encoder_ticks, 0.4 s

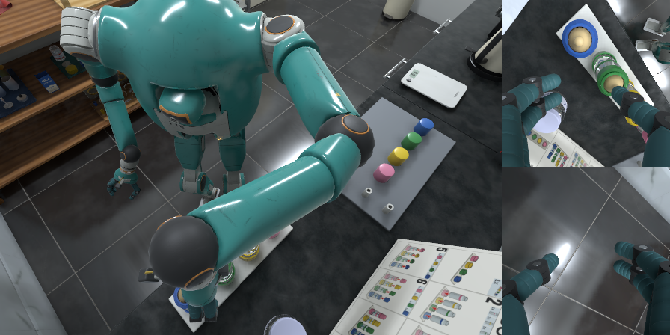R joints -18 24 -21 92 149 45 -36, 148 -386 465, 35 -37 -86, -15 -93 34, 61, tips 0 -39 145, 12 39 146, -12 39 146. L joints 108 43 -64 74 -87 101 -122, 567 90 1014, 1 -1 -100, -100 -6 0, 55, tips 0 37 145, 12 -36 146, -12 -35 146. Torso joints 440. Base. Camera 633 156 1536, -51 2 -86, -1 100 3
1841,2324,1809,3095,3740,2555,1634,61,0,-39,145,12,39,146,-12,39,146,3273,2534,1315,2886,1055,3196,665,55,0,37,145,12,-36,146,-12,-35,146,440,0,0,2048

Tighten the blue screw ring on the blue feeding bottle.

1843,2324,1809,3094,3741,2556,1634,61,0,-39,145,12,39,146,-12,39,146,3272,2533,1315,2883,1054,3194,664,56,0,37,145,12,-36,146,-12,-36,146,440,-17,29,1956
